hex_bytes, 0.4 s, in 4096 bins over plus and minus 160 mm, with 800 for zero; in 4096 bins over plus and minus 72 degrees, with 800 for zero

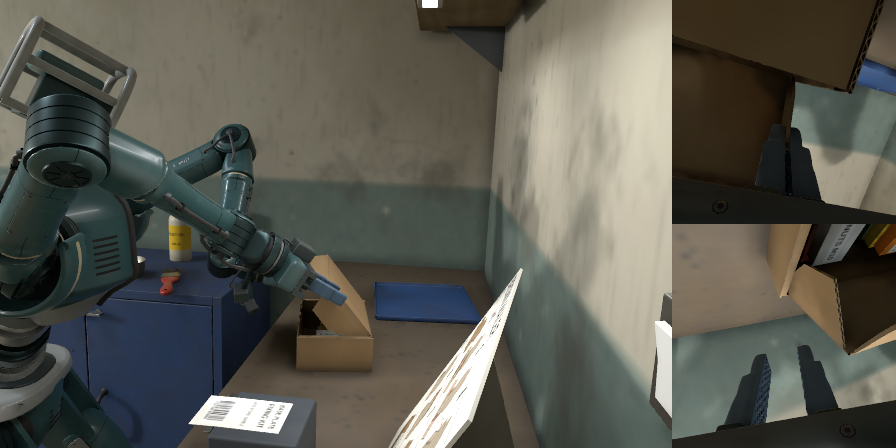R 6 293 946, 77 54 34, -32 -13 94, 26. L -21 336 1187, 98 19 9, -11 7 99, 2. Base. Camera 1352, 0 18 98, 100 -3 0

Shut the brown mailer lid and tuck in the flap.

75B8028A47638B47DF46E800800800800800800FFF800800800
